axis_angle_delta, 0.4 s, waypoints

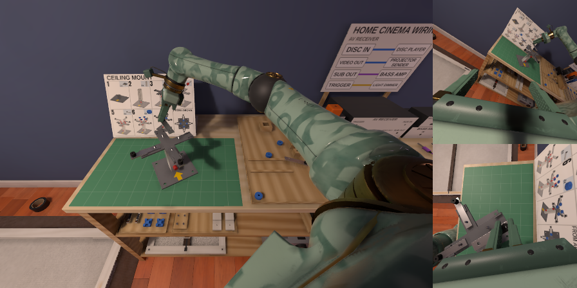R 672 -222 195, 21 45 -87, 90 -43 0, 14. L 292 367 317, 67 -56 -49, -47 -83 32, 110. Base. Head -40 43. Camera 140 -53 531, 57 -47 -68, -64 -77 0

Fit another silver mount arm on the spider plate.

right position: 2.5 2.1 -0.8; rotation: -0.66 -0.75 -0.08 0.6; gripper: 0.0
left position: 0.0 0.0 0.0
base: 0.0 0.0 0.0
